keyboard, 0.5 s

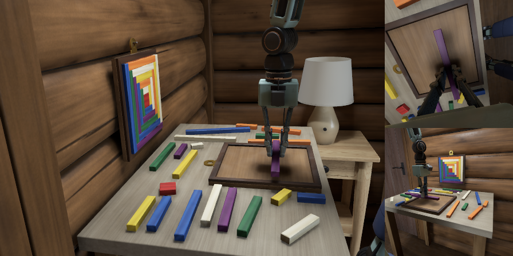R 207 333 834, -1 100 0, 97 1 -24, 19. Base. Camera 403, -1 30 95, 100 5 0

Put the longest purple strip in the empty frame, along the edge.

> d77 f5 w19 x5
